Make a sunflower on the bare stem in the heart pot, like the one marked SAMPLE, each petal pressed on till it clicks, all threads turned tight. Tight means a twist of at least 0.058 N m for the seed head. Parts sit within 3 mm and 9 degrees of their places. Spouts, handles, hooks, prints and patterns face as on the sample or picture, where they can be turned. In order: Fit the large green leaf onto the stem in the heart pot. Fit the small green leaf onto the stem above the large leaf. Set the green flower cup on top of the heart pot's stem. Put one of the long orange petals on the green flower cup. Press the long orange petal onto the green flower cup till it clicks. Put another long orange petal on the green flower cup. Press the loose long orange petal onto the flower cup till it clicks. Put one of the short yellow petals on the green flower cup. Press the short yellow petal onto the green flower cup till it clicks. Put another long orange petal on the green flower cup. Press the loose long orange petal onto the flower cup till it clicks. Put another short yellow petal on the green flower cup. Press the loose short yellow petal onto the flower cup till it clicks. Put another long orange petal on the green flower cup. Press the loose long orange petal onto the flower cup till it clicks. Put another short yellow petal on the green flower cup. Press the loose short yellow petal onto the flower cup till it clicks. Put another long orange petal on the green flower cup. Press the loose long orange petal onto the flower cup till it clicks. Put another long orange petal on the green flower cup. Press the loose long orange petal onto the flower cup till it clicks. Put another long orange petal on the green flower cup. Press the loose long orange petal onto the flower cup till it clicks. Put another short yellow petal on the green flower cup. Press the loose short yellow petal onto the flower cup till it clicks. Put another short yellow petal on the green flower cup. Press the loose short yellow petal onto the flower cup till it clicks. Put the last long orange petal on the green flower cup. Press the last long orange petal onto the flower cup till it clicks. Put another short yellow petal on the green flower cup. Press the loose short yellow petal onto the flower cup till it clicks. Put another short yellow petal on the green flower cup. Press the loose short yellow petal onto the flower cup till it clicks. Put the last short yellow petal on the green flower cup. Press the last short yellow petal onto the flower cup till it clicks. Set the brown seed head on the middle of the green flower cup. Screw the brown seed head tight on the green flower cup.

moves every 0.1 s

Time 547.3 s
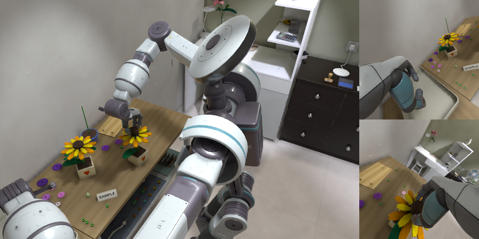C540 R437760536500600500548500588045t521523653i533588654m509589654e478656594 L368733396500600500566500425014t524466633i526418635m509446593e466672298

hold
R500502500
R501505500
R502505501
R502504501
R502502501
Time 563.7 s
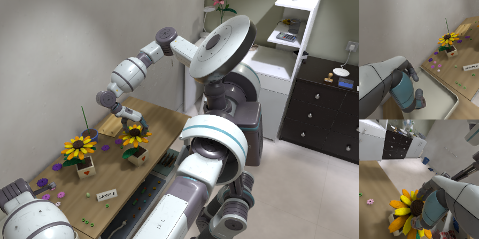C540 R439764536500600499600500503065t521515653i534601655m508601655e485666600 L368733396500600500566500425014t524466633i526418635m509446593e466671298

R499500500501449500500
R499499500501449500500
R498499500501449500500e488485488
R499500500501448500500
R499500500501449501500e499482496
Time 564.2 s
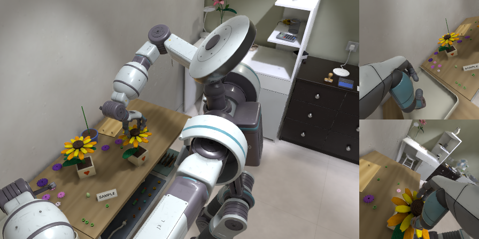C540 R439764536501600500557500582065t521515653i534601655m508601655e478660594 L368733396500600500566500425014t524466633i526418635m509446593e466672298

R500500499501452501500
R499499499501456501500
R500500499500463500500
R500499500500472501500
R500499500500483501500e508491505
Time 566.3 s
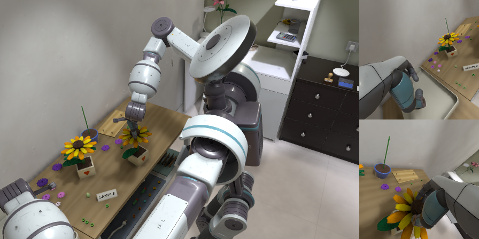C540 R438764536500600501483499598048t522522653i533590655m509591655e482652596 L368733396500600500566500425014t524466633i526418635m509446593e466671298

R500500500500522500500
R501499500500531500500i500497500e490510493
R501499501500540500500
R500499501500546500500
R501500500500550500500e496516499
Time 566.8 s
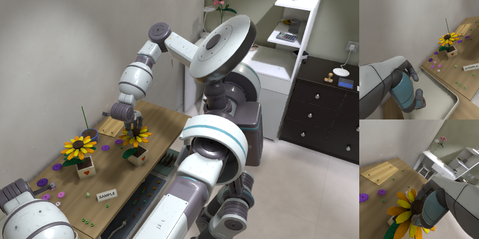C540 R439764536499600501543500590048t522522653i534589655m509591655e478659594 L368733396500600500566500425014t524466633i526418635m509446593e466671298

R501500500500551500500
R501500500500551500500
R501499500500550500500e511512511
R501499500500550500500
R501500500500550500500e521509517
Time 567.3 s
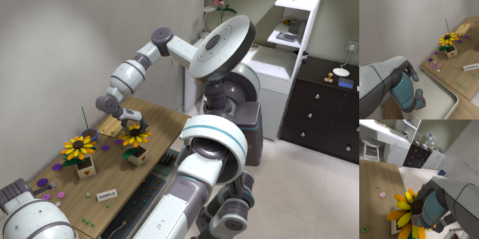C540 R439764536499600502598500519047t522522653i534589655m509591655e482666599 L368733396500600500566500425014t524466633i526418635m509446593e466672298

R501499500499551500500
R502500500499551500500
R502500499499550501500e538505524
R501499499500550501500
R501499499500550501500
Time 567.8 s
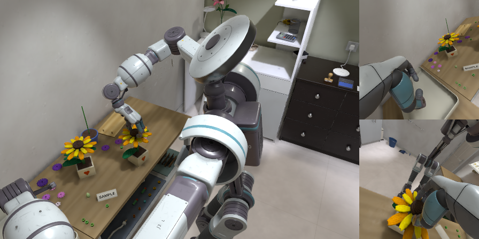C540 R440764536500600502573501432047t522522653i534589655m509590655e499669610 L368733396500600500566500425014t524466633i526418635m509446593e466672298

R501500499499551501500e549501523
R502500499499551502500
R502500499500550502500
R501500498500548502500
R501500498500543502500e538491510
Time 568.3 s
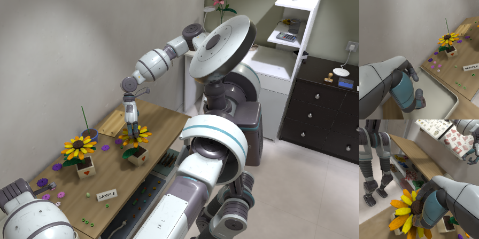C540 R439764536501600502489502401047t521521653i534588655m509590654e523668619 L368733396500600500566500425014t524466633i526418635m509446593e466672297

R501500499500535502500
R501499498500527502500
R501500498500517501500
R501500499500507501500
hold
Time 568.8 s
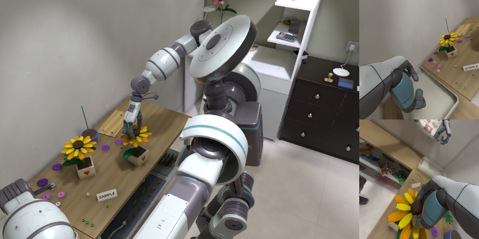C540 R439764535501600500448501415047t521521653i534588655m509590655e532665621 L368733396500600500566500425014t524466633i526418635m509446593e466671298

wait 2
Rt501502500i500500499m500499500
Rt500501500i500501500m501500500
Rt500499500m500501500
Rm500501500
Rt500499500i500501500m500501500
Rt500499500i500502500m500502500
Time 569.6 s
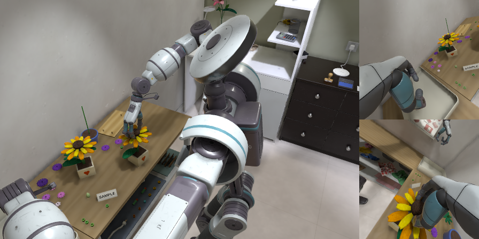C540 R440764535500600501449501414050t520520653i534589655m509592655e532665621 L368733396500600500566500425014t524466633i526418635m509446593e466671298

Rt500495500i500505500m500505500
Rt501492500i500511500m500509500
Rt501494500
Rt501498500i500506500
Rt501501500
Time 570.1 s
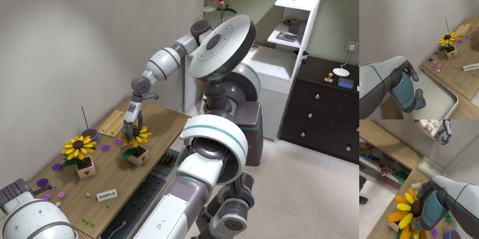C540 R440764535500600501449501414067t521513653i534600655m510601655e532665621 L368733396500600500566500425014t524466633i526418635m509446593e466671298

Rt500502500
R500500500500496500500
R500500500500488500500
R500500500500478500500
R500500501500468500500
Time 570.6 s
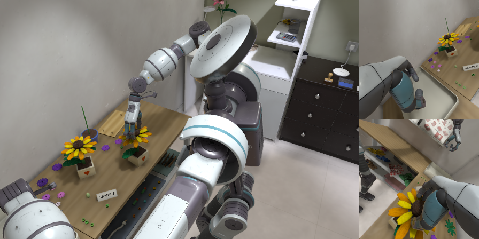C540 R440764535499600501470501405065t521515653i534601655m510601655e530667621 L368733396500600500566500425014t524466633i526418635m509446593e466671298

R500500501499460499500e468507492
R499500501499454499500
R499499501500450499500
R499500500501449499500
R499500500501449499500e448497477
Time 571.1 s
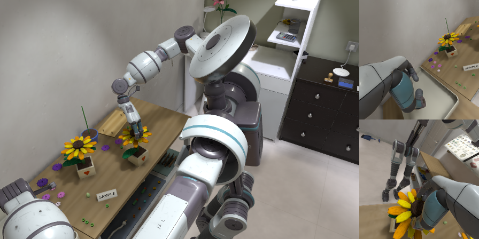C540 R440764536499600500553501415065t521515653i534601655m509601655e510670615 L368733396500600499566500425014t524466633i526418635m509446593e466671298

R499500501501449498500
R499499501501449498500
R499501501501448499500e457494475
R498501501502448500500
R498500501502449500500
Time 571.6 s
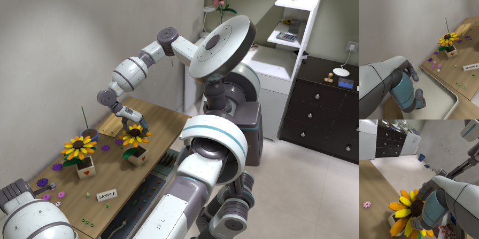C540 R439765536499600499600501494065t521515653i534601655m509601655e488668603 L368733396500600499566500425014t524466633i526418635m509446593e466672298

R498499500502449500500e473489479
R499499500502449499500
R499499500501449500500e483486485
R499500500501449500500
R499500500501449500500
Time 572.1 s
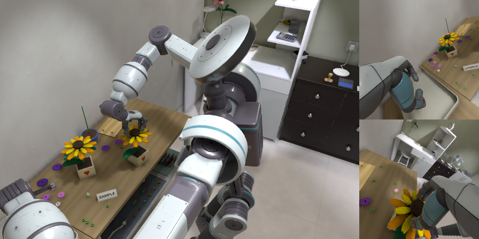C540 R439764536501600500564500577065t521515653i534601655m509601655e478662595 L368733396500600500566500425014t524466633i526418635m509446593e466672298

R499500500501449500500e499483497
R499499500500451501500
R500499499500456501500
R500500499500464501500e509486505
R500500500500473501500
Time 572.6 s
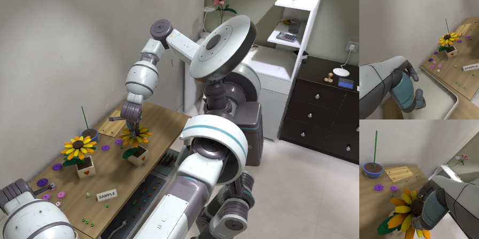C540 R439764536501600501491499600065t521515653i534601655m509601655e481654596 L368733396500600500566500425014t524466633i526418635m509446593e466672298

R499499500500482501500
hold
R500500500
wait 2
Rt500504500i500497500m500496500
Rt500505500i500495500m500495500
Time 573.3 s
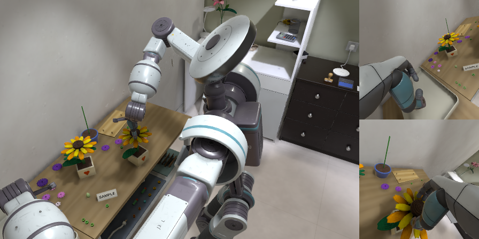C540 R439764536500600501481499598064t521515653i534600655m509600655e483653597 L368733396500600500566500425014t524466633i526418635m509446593e466672298

Rt500505500i500495500m500494500
Rt500504500i500495500m500494500
Rt500504500i500495500m500494500
Ri500495500m500494500
Rt500499500i500495500m500499500
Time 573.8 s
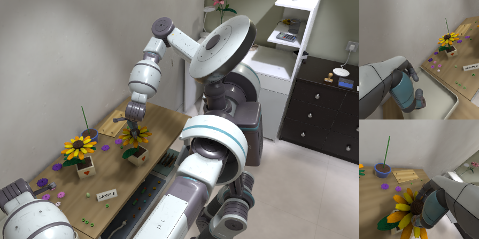C540 R439764536500600501481499598051t521520653i534591655m509592655e483653597 L368733396500600500566500425014t524466633i526418635m509446593e466672298

Rt500499500i500499500m500498499
Rt500504500i500499500m499497499
Ri500499500
R500500499500504500500i500498499m500497499
R500500500500512500500t500505499i500497499m500496499
R500500500500522500500
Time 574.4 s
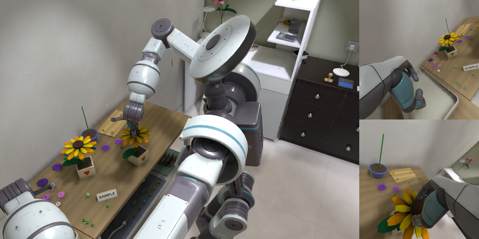C540 R439764536500600500493500600049t521521653i534591654m509591655e482654597 L368733396500600500566500425014t524466633i526418635m509446593e466672298

R500500500501531500500
R500500501501539500500t500504500e489513493
R500500501500546500500
R501500500500550500500e497515499
R501500501501551500500
